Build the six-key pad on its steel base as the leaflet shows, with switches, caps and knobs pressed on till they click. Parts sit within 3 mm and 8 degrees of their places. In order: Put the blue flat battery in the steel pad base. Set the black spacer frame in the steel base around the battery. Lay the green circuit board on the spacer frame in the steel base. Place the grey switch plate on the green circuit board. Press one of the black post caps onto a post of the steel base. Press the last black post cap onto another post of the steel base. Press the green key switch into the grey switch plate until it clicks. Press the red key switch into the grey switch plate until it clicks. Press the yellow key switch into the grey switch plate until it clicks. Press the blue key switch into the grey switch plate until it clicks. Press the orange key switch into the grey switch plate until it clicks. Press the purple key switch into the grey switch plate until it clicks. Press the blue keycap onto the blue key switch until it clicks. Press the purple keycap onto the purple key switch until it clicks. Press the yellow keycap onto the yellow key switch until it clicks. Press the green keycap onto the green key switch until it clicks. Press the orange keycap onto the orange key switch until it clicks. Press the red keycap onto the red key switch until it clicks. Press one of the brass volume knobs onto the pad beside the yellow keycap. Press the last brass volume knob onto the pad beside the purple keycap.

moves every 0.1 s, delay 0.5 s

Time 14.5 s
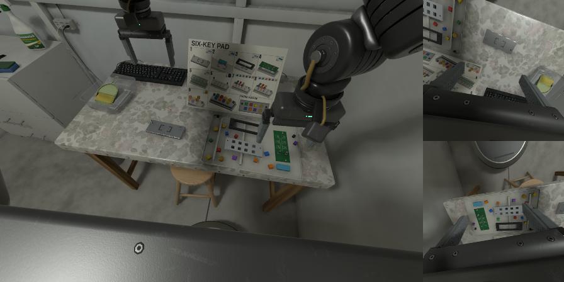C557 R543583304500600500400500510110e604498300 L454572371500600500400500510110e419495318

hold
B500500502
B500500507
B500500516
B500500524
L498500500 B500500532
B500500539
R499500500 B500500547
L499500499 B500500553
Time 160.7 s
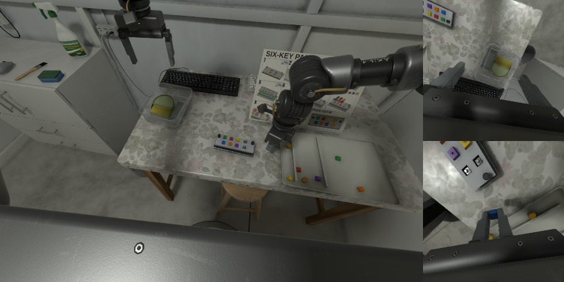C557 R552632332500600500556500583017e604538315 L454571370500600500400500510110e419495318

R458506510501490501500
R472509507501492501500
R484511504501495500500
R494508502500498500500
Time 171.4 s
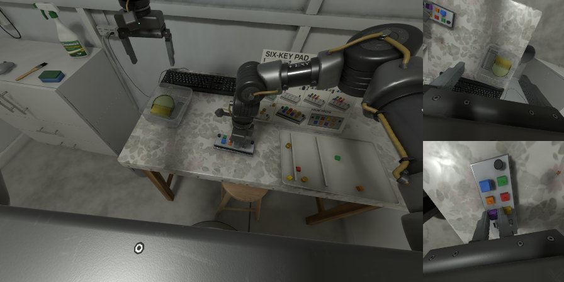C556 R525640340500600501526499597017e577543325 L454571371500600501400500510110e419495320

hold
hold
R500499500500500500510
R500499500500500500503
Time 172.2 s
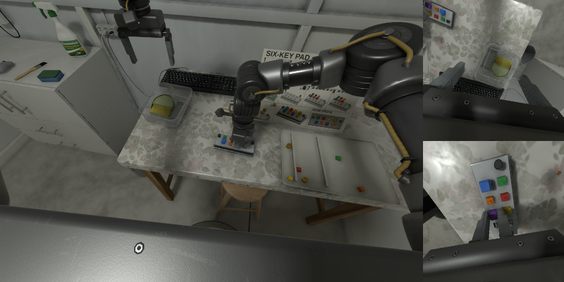C557 R525639339500600500526500597017e577543324 L454571370500600500400500510110e419495318

hold
R500487499
R501476499
R507478495500503500500e509482497
R515488489500506500500e517488496
R527494482500510500500
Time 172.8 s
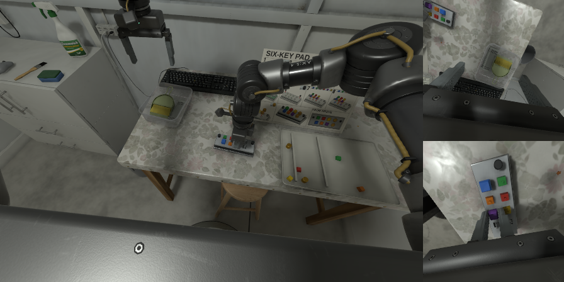C557 R525639339500600500526500597020e577543324 L454571370500600500400500510110e419495318

R536497476500513500500
R543499472500515500500
R545500469500516500500
R546500468500516500500
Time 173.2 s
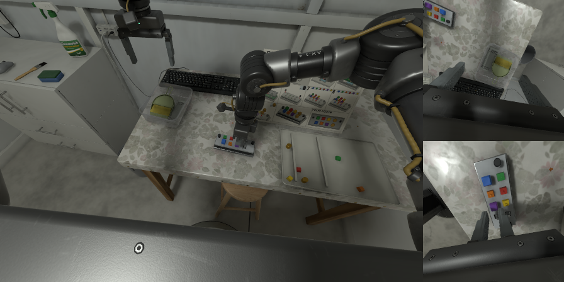C556 R527632337500600500528500596020e579538323 L454572370500600500400500510110e419495318

R546500468500516500500
R547501469499516500500e544499475
R546503469499516500500
R541509472499515500500
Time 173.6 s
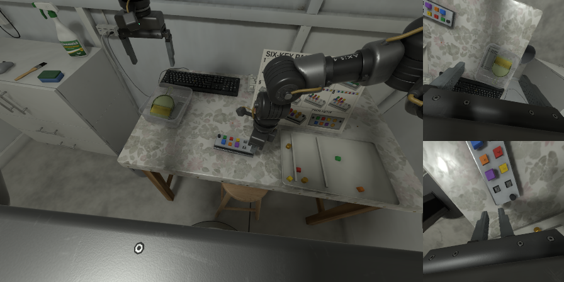C557 R542631328500600500546500589020e593537319 L454572370500600500400500510110e419495318

R534515476500514499500
R521517485500510499500
R510517493500507500500
R503511498
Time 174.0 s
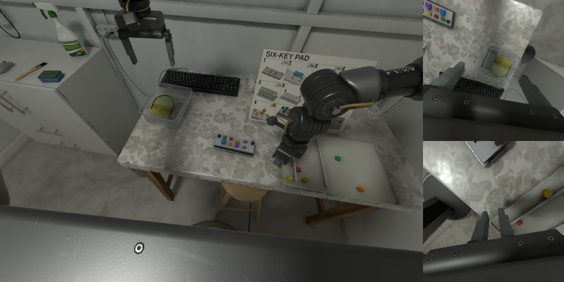C557 R561631315500600500565500576020e614537310 L454572370500600500400500510110e419495318

hold
hold
R500499501500496500504
R499500501500491500500
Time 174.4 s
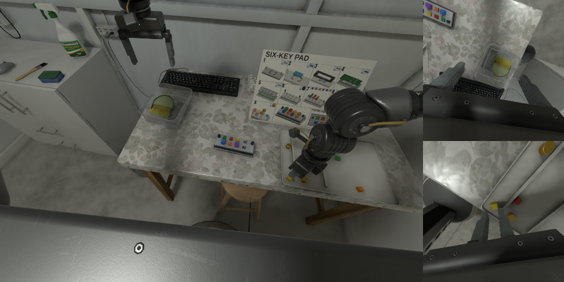C556 R573637306500600500577500563020e627542301 L454572370500600500400500510110e418495319

R499500501500485500500
R499500501500481500500
R499500501500483500500
R499500500500488500500
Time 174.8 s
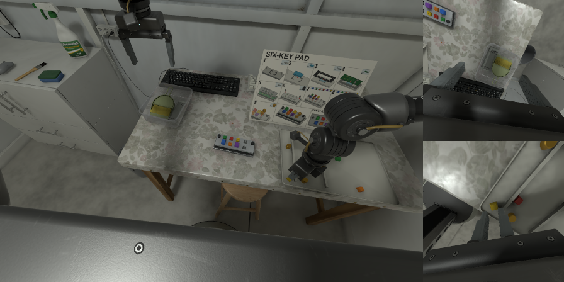C556 R573639306500600500578500562020e628544300 L454572370500600500400500510110e418495318

R500500500500494500500
hold
hold
hold
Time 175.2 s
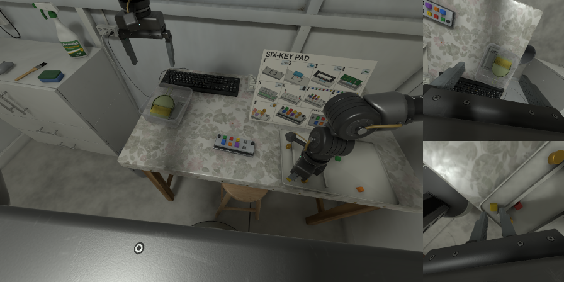C557 R573639306500600500563500578024e628545301 L454572370500600500400500510110e419495318

R500501500500506500476
R501503499500511499500e498499502
R501505499499514499500
R501505499500514500500
R501504500500515500500
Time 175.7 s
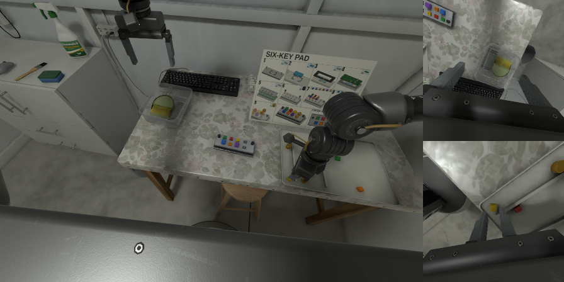C557 R573639307500600500557500582024e628545301 L454572370500600500400500510110e419495318

R501504499500513500500
R500504499500509500500
R500505500
R500507500
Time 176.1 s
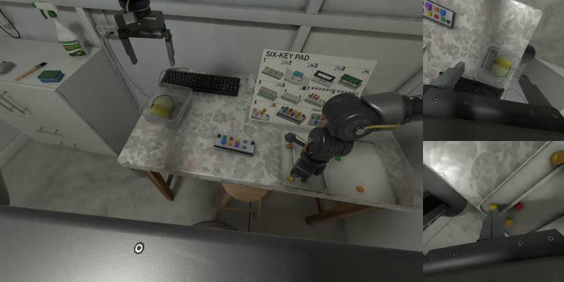C557 R573640306500600500566500575000e627545301 L454572370500600500400500510110e419495318

R500510500
R500510499
R500507500
R500503500
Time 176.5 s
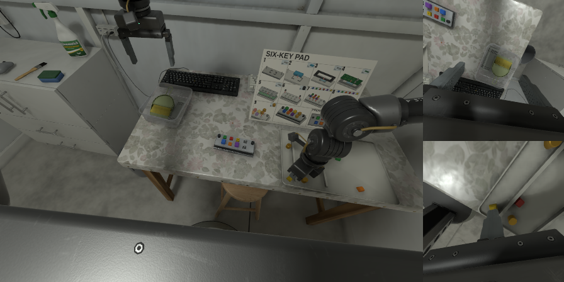C557 R574642306500600500579500562000e628546301 L454571370500600500400500510110e419495318

R500501500
hold
hold
R500501501500493500500
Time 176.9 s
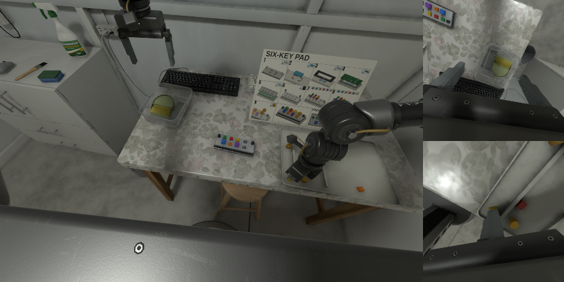C557 R574645306500600500579500561000e627549301 L454571370500600500400500510110e419495318

R500501503500486500500
R500501504500483500500
R500501504500484500500e498496503
R500501504500483500500e498496502
R500501504500483500500
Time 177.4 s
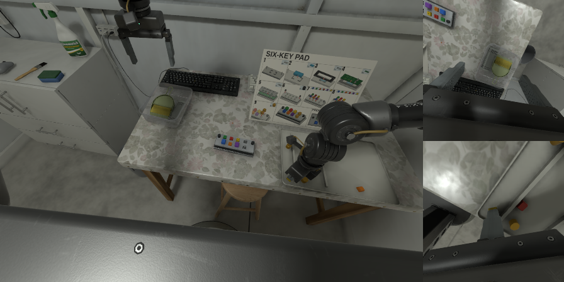C556 R574646306500600500579500561000e627550301 L454571370500600500400500510110e419495318

R500501504500483500500
R500501504500483500500
R500501505500483500500
R499501505500483500500
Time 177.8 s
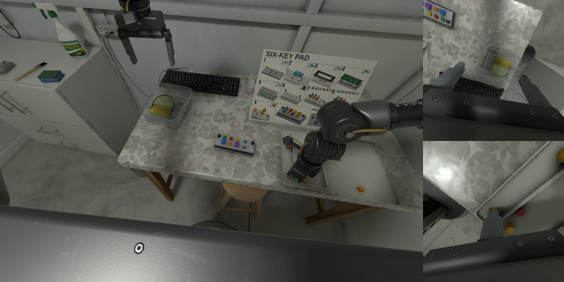C556 R574646308500600500565500576000e627549302 L454571370500600500400500510110e419495318

R499501505500483500500
R500501504500484500500
R500501503500490500500
R500500501500496500500
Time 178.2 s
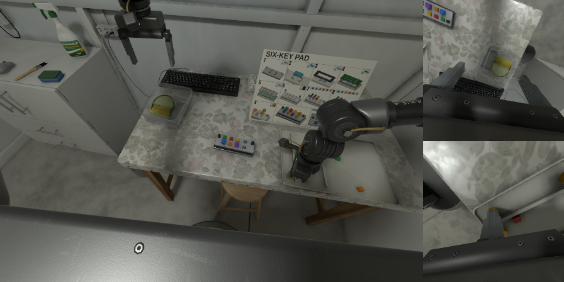C556 R574646309500600500545500589000e627549302 L454572370500600500400500510110e419495319

R500497501
R500492500
R500486500
R500483500
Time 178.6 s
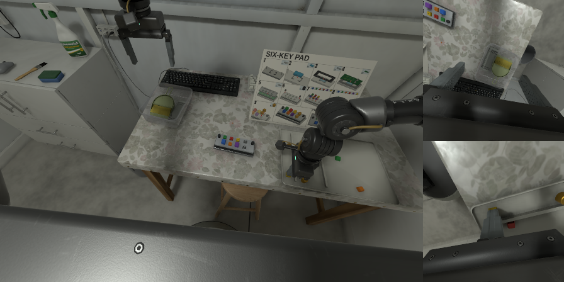C556 R574646311500600500523500597000e626549302 L454572370500600500400500510110e419495319

R500485500
R500490500
R500495500
hold
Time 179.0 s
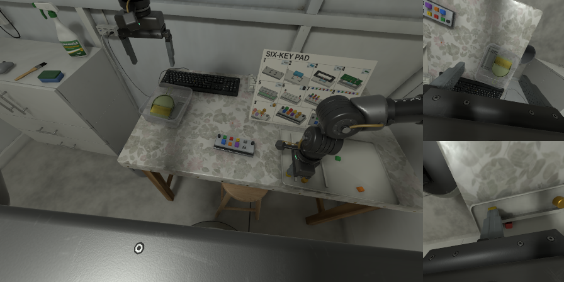C557 R574645311500600500519500598000e626548302 L454572370500600500400500510110e418495318

hold
hold
R500503500500500500525
R500505500
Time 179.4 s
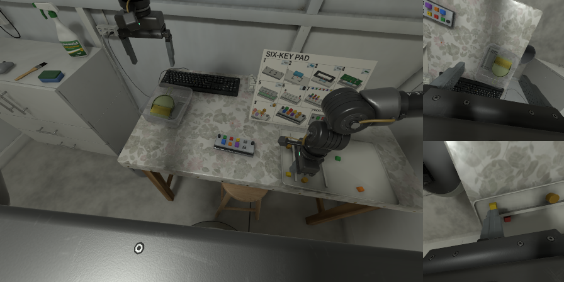C556 R574639311500600500519500598000e627544302 L454572370500600500400500510110e419495318

R499506499
R499506499
R500506499
R500506500
R500506500
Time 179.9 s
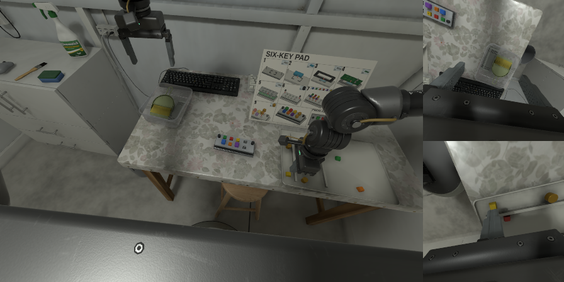C556 R574639311500600500519500598000e627544301 L454572370500600500400500510110e419495318

R500506500
R500509500
R500512500e498506502
R500512500
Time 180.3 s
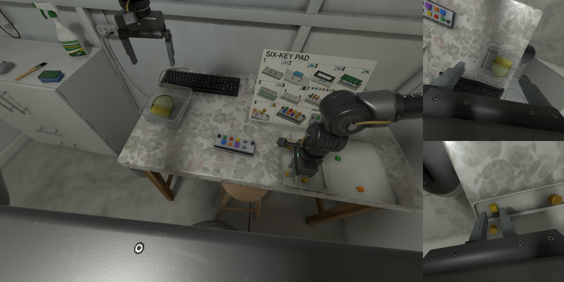C557 R573642311500600500519500598025e627546302 L454572370500600500400500510110e419495318

R500509500
R500505500
hold
hold
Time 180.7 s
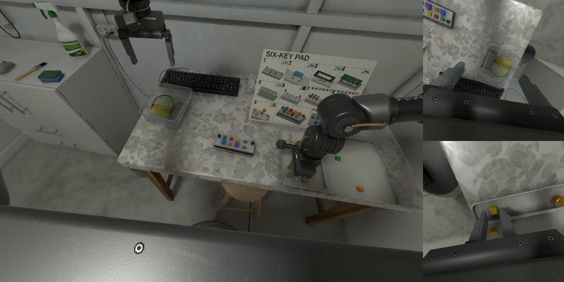C557 R573645311500600500519500598025e626548302 L454572370500600500400500510110e419495318

hold
R500500500501500500475
hold
R500500499
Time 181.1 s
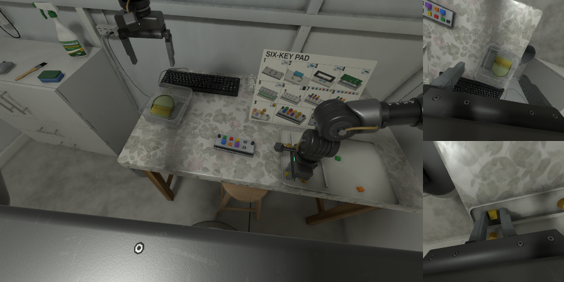C557 R573649311500600500519500598025e626550303 L454572370500600500400500510110e419495318

hold
hold
hold
hold
hold
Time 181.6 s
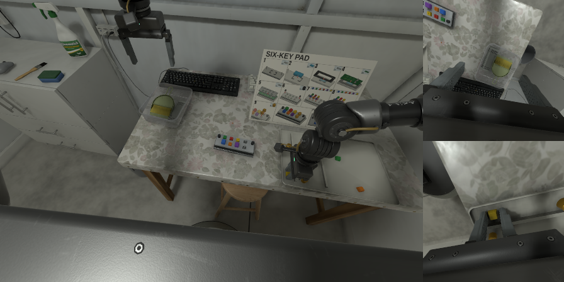C557 R574649311500600501519499598024e626551302 L454572370500600500400500510110e419495318

R500491500
R499482500500503501500
R496473503500511500500
R492469507499521500500
R482471514499527500500
R473476521500531500500
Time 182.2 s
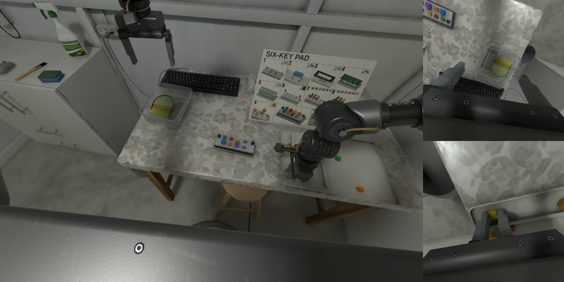C557 R574649310500600500519500598017e626551302 L454572370500600500400500510110e419495318

R466486525500532500500e465487523
R463493527500533500500
R463498527500533500500
R463500527500533500500
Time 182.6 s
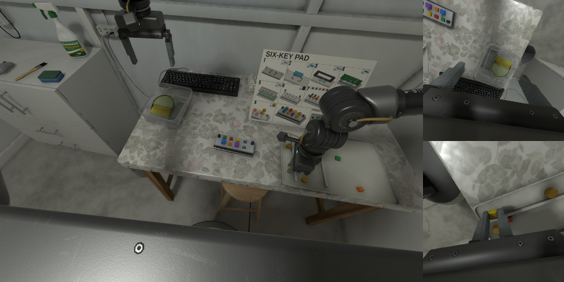C556 R571637313500600500539500592017e625544303 L454572370500600500400500510110e418495319

R463501528500533500500e460493518
R463500528501533500500e458492516
R462499529501533500500
R463501528501532500500
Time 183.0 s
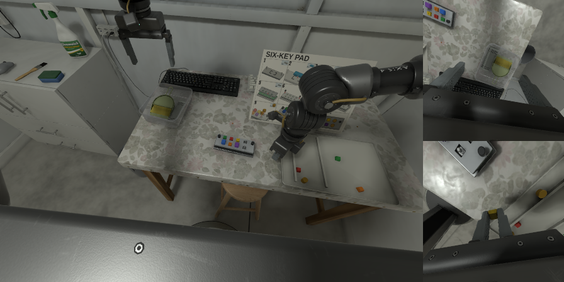C557 R557632323500600500576500565017e613538311 L454572370500600500400500510110e419495318

R466504525500530500500
R472507521500526500500
R480509515501520500500
R489511508501513500500
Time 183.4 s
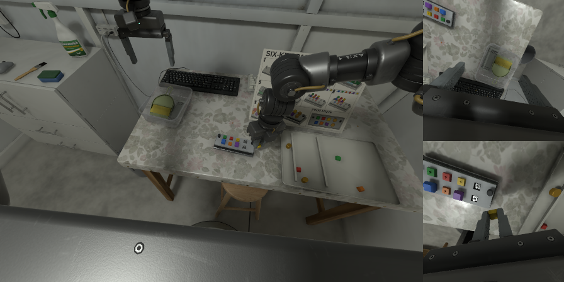C557 R542632334500600500597500523017e596536318 L454571370500600500400500509110e419495318

R496507503501506500500
R499503501500502500500
hold
hold
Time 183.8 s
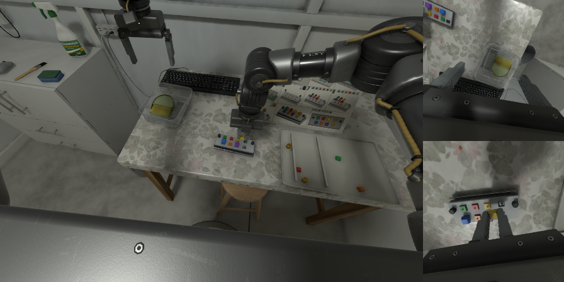C557 R528634344500600499598500482017e581540323 L454571370500600500400500510110e419495318

R501502499
R501505500
R501506500500499501500
R500507500
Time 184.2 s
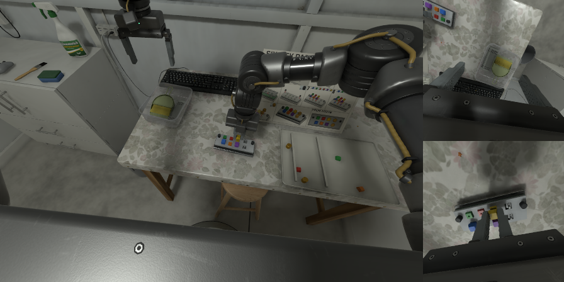C557 R526636346500600500597500474017e578543324 L454571370500600500400500510110e419495318

R500512500
R500516500
R500515500
R500513500
